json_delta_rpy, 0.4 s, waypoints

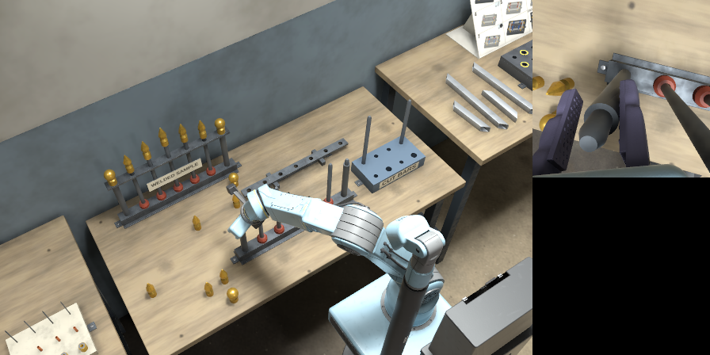R 478 331 177, 44 20 -88, 42 -91 0, 33. Base. Camera -380 672 1562, 55 -28 -79, -52 -85 -6

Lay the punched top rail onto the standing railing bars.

{"arm": {"position": {"x": -4.8, "y": -11.1, "z": 48.1}, "rotation": {"roll": -0.4, "pitch": 0.3, "yaw": 0.1}}, "base": {"forward": 0.0, "left": -0.1, "turn_left": 0.0}}
